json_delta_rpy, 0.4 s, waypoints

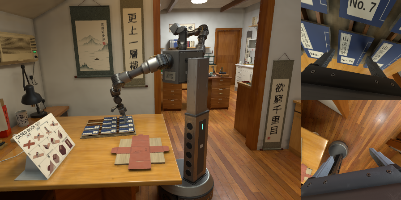R 416 -452 578, 0 0 -100, 0 -100 0, 110. L 443 364 51, -18 -25 -95, 81 -58 0, 96. Base. Camera -1046 1444 706, 70 -67 -25, -69 -72 -2

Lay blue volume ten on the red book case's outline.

{"right": {"position": {"x": 0.2, "y": 0.0, "z": 0.0}}, "left": {"position": {"x": -0.1, "y": -0.4, "z": -11.4}, "rotation": {"roll": 0.1, "pitch": 0.0, "yaw": 0.0}}, "base": {"forward": -0.1, "left": 0.0, "turn_left": 0.0}}
